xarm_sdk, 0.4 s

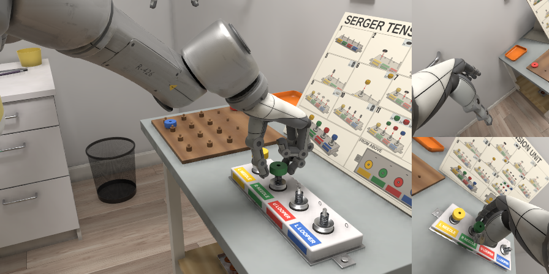R 630 -326 885, -1 -1 -100, 99 14 -1, 31, tips 15 27 134, 26 74 135, 7 74 135, -11 43 71. L 583 338 1087, 0 0 -100, -100 0 0, 104, tips 9 10 133, 25 -112 135, 6 -113 135, -11 -113 131. Base. Camera 381 -900 1222, 20 89 -41, 97 -24 -4
right.set_servo_cartesian([629.6, -326.4, 885.2, -179.4, 0.7, 98.1])
right.set_gripper_position(250)
right.move_thumb(14.7, 27.2, 134.0)
right.move_index(25.9, 73.8, 135.4)
right.move_middle(6.6, 74.0, 135.1)
right.move_ring(-10.6, 43.1, 70.6)
left.set_servo_cartesian([583.5, 337.6, 1087.2, 179.9, -0.1, -90.0])
left.set_gripper_position(850)
left.move_thumb(8.8, 10.0, 133.1)
left.move_index(24.9, -112.4, 134.9)
left.move_middle(6.5, -112.6, 135.3)
left.move_ring(-11.3, -113.3, 131.3)
base.move(0.0, 0.0, 0.0)

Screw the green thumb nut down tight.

right.set_servo_cartesian([632.3, -328.6, 886.1, -180.0, 0.4, 129.2])
right.move_thumb(14.2, 26.9, 134.0)
right.move_index(26.2, 73.5, 135.4)
right.move_middle(6.6, 73.8, 135.1)
right.move_ring(-10.6, 43.0, 70.1)
left.set_servo_cartesian([583.9, 338.5, 1086.8, 179.9, -0.1, -90.0])
base.move(0.0, -0.1, 0.0)
